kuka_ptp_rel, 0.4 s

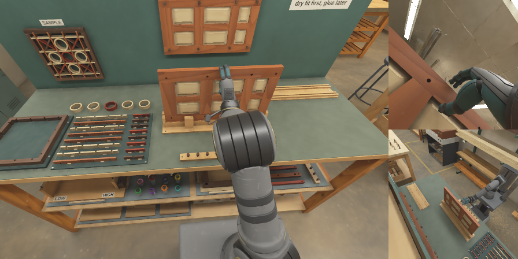R joints -32 27 -37 122 8 -86 14, 594 0 1135, 100 -1 -7, 7 -1 100, 49, tips 12 8 105, 20 69 105, 6 69 105. Torso joints 523. Base. Head -5 48. Camera 18 152 1493, 67 -6 -74, -9 -100 0

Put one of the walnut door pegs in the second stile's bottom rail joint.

GRIP(47.6)
